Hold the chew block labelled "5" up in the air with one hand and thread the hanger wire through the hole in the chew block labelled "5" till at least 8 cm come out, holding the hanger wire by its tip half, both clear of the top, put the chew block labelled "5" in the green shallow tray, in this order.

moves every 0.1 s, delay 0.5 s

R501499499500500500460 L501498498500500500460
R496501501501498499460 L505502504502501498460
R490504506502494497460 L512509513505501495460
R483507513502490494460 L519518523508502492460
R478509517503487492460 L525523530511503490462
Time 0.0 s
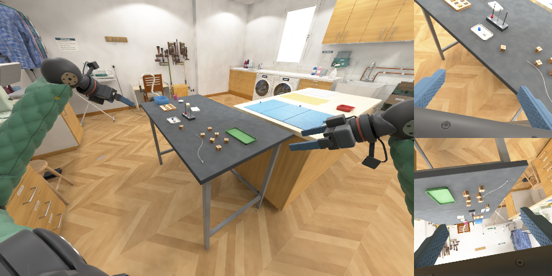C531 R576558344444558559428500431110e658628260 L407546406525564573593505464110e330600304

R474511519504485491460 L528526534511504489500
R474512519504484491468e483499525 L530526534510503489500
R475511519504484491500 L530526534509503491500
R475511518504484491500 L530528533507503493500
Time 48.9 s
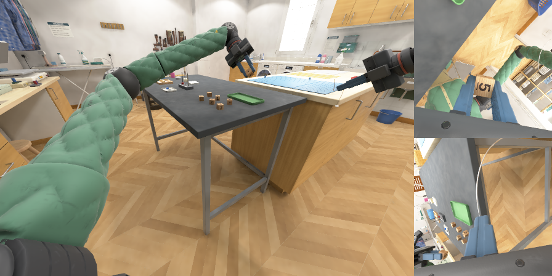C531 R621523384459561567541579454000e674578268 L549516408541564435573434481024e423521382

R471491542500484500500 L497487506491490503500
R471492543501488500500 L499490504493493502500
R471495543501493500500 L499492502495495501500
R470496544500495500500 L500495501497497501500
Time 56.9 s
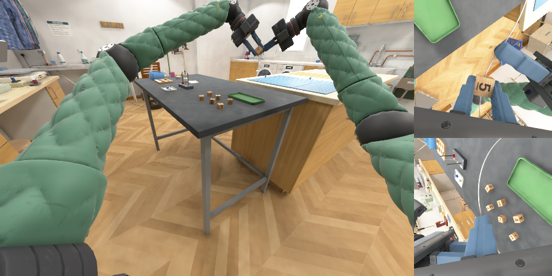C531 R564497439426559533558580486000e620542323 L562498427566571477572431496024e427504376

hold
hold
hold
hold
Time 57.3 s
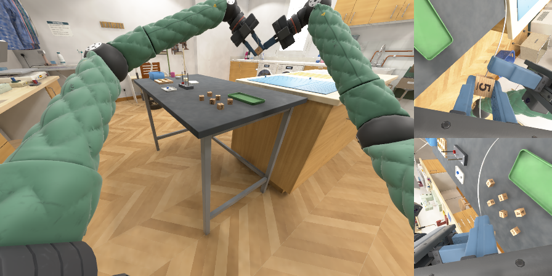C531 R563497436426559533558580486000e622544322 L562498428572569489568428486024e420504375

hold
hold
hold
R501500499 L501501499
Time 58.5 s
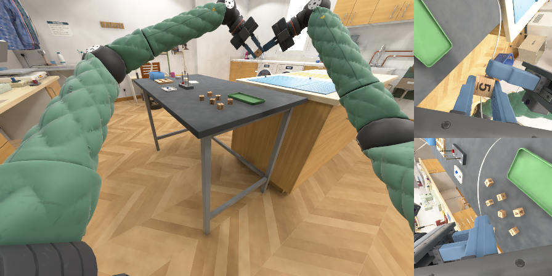C531 R563501437426559533558580486000e622547322 L562502430573568491566427484024e418506376

R503520507 L502521507e507512506
R503520508 L502520507
R502520508 L502520508
R502520507 L502520508
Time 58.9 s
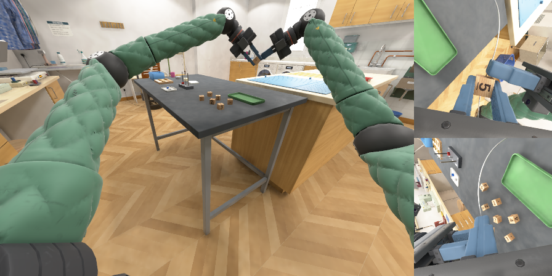C531 R564510440426559533558580486000e622551322 L563511433573568491567427484024e419511377

R502521507 L502521508
R503519507 L502519507
R502517506 L502517506
R502513504 L502514505501499500500
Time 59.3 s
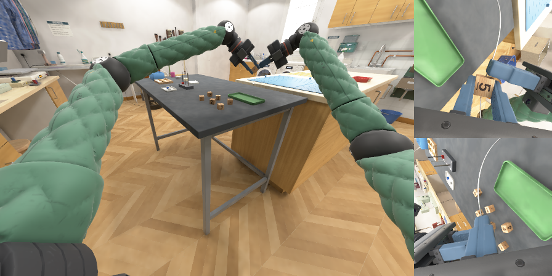C531 R565518444426559533558580486000e622556322 L564519437573568491567427484024e419514378

R502510503 L502511504
R501507502 L501507502
R501504501500500500524 L501504501
R501501500
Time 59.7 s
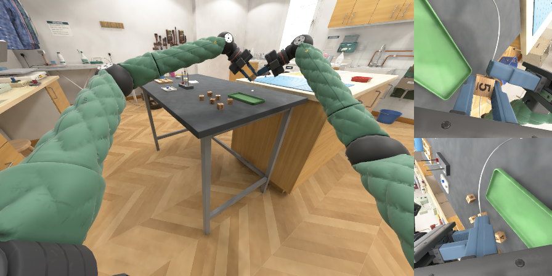C531 R566527447426559533558580486000e622560322 L565528440573568491567427484024e419519380

L501499498
hold
R501498498
R506494498 L500498499
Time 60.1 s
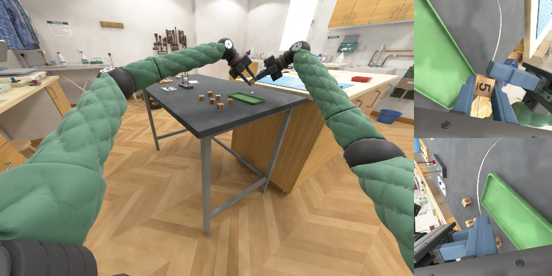C531 R566531449426559533558581486000e621562323 L565532442573568492567427484024e420521380

R512490498
R518485497
R523482496
R531475493
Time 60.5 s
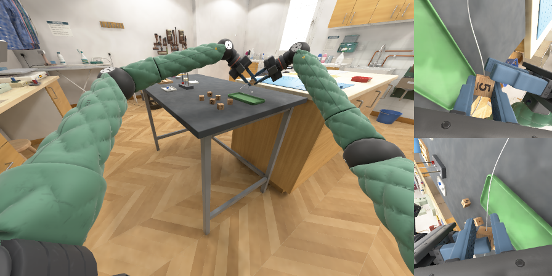C531 R566531449426559533558580486024e621562323 L565533442573568492567427484024e420521381

R537471491e502480498
R536472490e502480498
R531476491e500481499
R523482492
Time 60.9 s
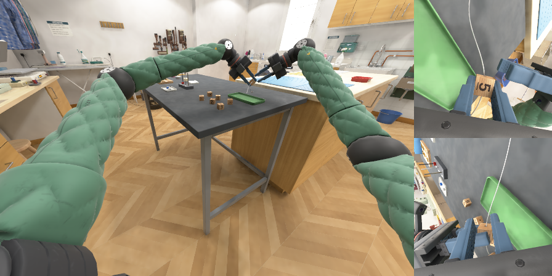C531 R573526448426559532558581486024e623558322 L565533442573568492567427484024e420521380

R515487494
R508493496
hold
hold
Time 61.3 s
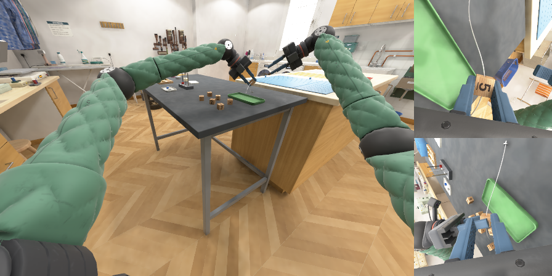C531 R587515445426559533558581486024e626550320 L565532442573568492567427484024e419521381

hold
hold
hold
L500501498502501503500
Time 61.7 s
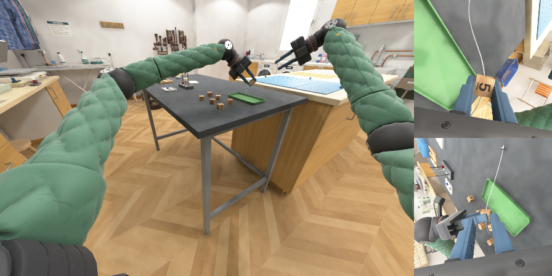C531 R591512444426559532558580486024e627547319 L565533442573568492567427484024e419521381

L500503498504501507500
L500505497507501512500
R501498498 L499507496509501514500
L498507496510501516500
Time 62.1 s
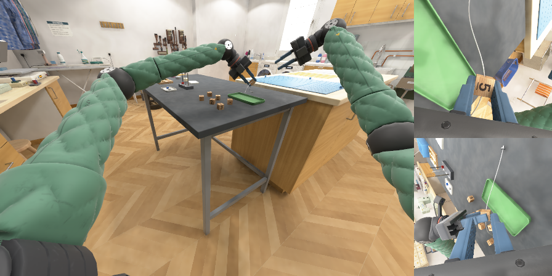C531 R591512444426559533558580486024e627547319 L565533442573568492567427484024e419521381

L498508497510501516500
L499508497510501516500e523482497
L498509497510501516500e523482497
L499508496510501516500
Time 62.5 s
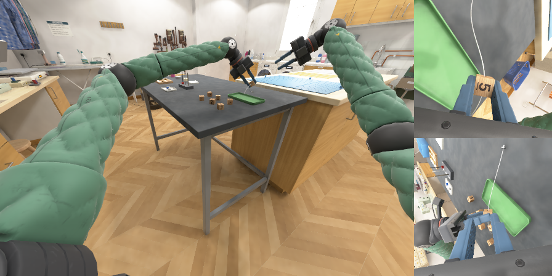C531 R591513444426559532558580486024e627547319 L565536441562578498576439476024e423515380

L499507496510501516500
L498508497510501516500
L498508498509501515500
L499508497509501514500
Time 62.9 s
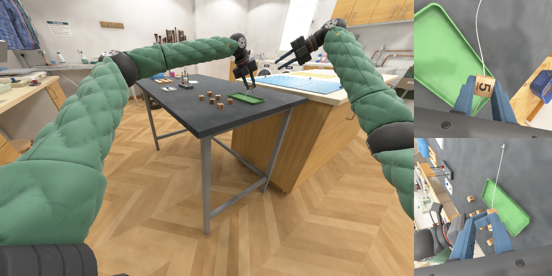C531 R591512444426559532558580486024e627547319 L564540440540591511588465467024e428506377

L499508497507501512500
L499509498504500507500
L500510498502500503500
L500510499
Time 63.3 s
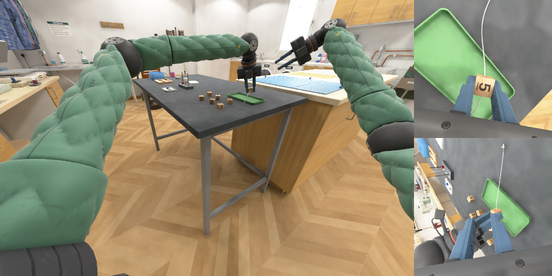C531 R591512444426559533558580486024e627547319 L563544440522595522592487463024e435499375

L500508499
L500506499
L500504498
L500502498
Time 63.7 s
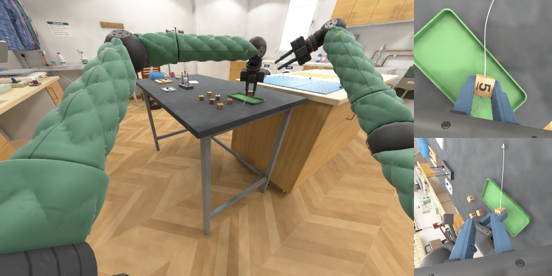C531 R591512444426559533558580486024e627547319 L562549440511595528592500462024e439497374

L500501499
hold
hold
hold
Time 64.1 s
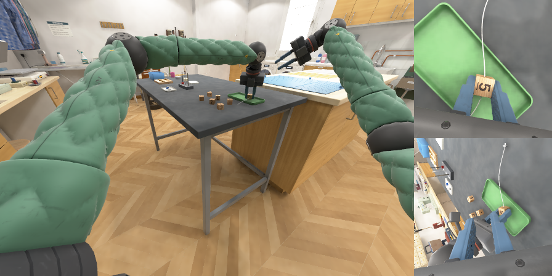C531 R591512444426559533558580486024e627547319 L562552440511595529592501461024e438498375

L500498498500500500516
hold
hold
hold
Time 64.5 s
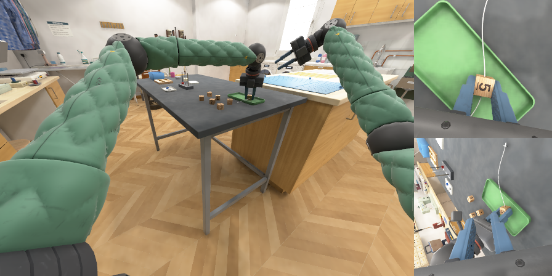C531 R591512444426559533558580486024e627547319 L562553440511595529592501461024e438498375

hold
L500492499
L500485498
L499475496501500499500e505494497
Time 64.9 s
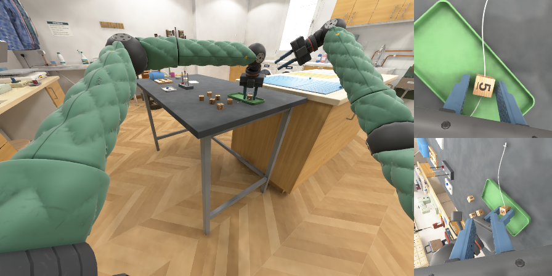C531 R591512444426559533558580486024e627547319 L562553439511595528592500461040e438498375

L496467494503500498500
L490460490508501494500
L485458487512502490500
L481455485515502487500
R499498499 L482458484515502488500
